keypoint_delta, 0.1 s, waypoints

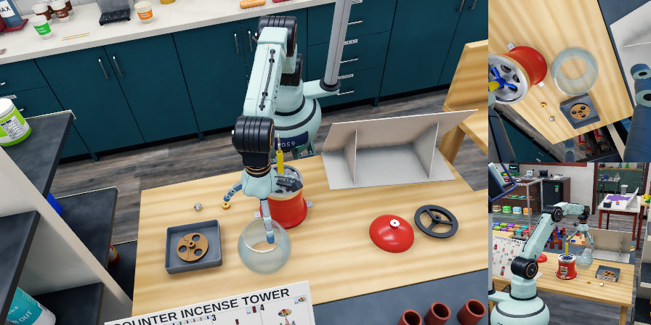R -37 708 538, -2 100 0, -78 -1 -63, 142, tips 0 -112 126, 86 49 137, -86 50 137. Base. Camera 939, -8 70 71, 99 12 0

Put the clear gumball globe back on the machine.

R489549485504498502504503502t500500500i500501499m500500500 B500500500
